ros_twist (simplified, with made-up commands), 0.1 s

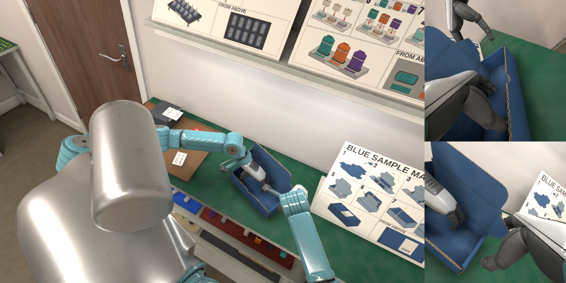R 533 -177 923, 0 17 -99, 100 -5 0, 62, tips 15 10 124, 21 89 125, 4 85 125. L 546 -23 847, 7 2 -100, -37 93 -1, 70, tips 17 -3 125, 21 -88 125, 4 -88 125. Base. Camera 17 -292 1741, 48 46 -75, 72 -69 3

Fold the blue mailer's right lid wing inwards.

right_twist: {linear: {x: -0.007, y: 0.086, z: 0.021}, angular: {x: 0.12, y: -0.51, z: -0.07}}
right_gripper: {position: 0.033}
right_thumb: {thumb_x: 0.000, thumb_y: 0.094, thumb_z: -0.020}
right_index: {index_x: 0.000, index_y: -0.068, index_z: -0.001}
right_middle: {middle_x: 0.000, middle_y: -0.033, middle_z: 0.000}
left_twist: {linear: {x: 0.000, y: 0.000, z: 0.000}, angular: {x: 0.00, y: 0.00, z: 0.00}}
left_gripper: {position: 0.055}
left_thumb: {thumb_x: 0.000, thumb_y: 0.000, thumb_z: 0.000}
left_index: {index_x: 0.000, index_y: 0.000, index_z: 0.000}
left_middle: {middle_x: 0.000, middle_y: 0.000, middle_z: 0.000}
cmd_vel: {linear: {x: 0.000, y: 0.000}, angular: {z: 0.00}}
